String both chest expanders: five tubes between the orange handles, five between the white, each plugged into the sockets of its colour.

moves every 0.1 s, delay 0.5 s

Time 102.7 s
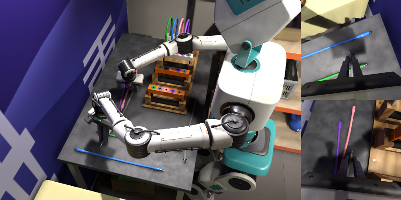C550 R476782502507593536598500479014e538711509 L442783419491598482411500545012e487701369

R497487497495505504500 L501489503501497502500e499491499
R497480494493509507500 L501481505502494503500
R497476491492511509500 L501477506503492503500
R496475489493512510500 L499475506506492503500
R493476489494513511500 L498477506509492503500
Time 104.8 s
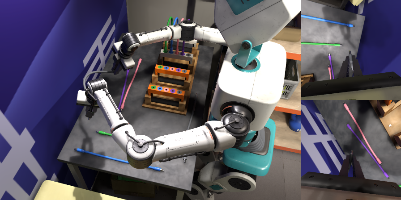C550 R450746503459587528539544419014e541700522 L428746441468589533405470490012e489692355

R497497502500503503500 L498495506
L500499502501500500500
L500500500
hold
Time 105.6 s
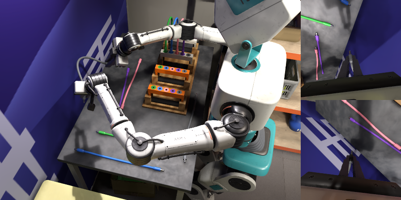C550 R444740507449579535514548413014e541701522 L423737452460580545408469475012e489692358

R501501500
hold
R500500500
hold
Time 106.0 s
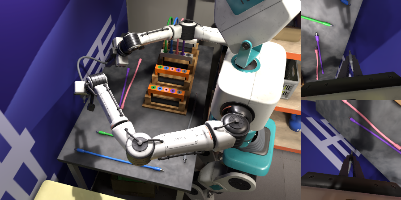C550 R444740507449579535514548413014e541701522 L423737452460580545408469475012e489692357

hold
B497500498
B489500491
B478500480
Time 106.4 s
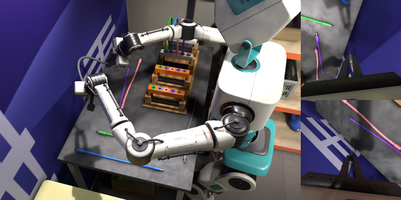C550 R444740507449579535514548413014e541701522 L423737452460580545408469475012e489692357

B467501470
R502499501 L502498501 B457502461
B448502454
B442502448
R501499500 L501499500 B437503444
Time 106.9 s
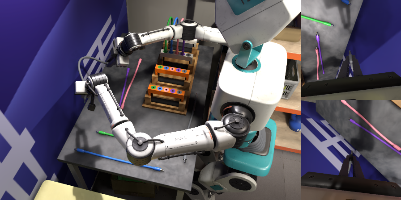C550 R448741509450579536513548413014e548701522 L426737454462580546408469477012e491692359

R501499500 L501500500 B435504442
B435504442
R500500500500501500500 B437504443
B440503446
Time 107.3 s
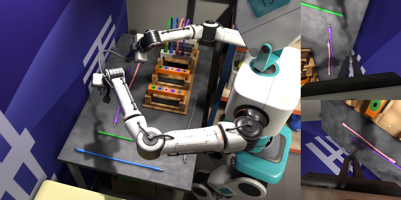C550 R477740519455579542502548412014e581701519 L449737467468580551406469489012e502692365

B446502451
B454502458
R499500500 B463502466
L498501500 B473501475
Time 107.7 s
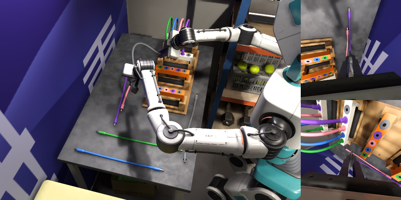C550 R521740525462578549486548413014e623701507 L484737479477580555405469505012e518692370

R498501499 B484500485
R498501500 L498501499
hold
L499501500
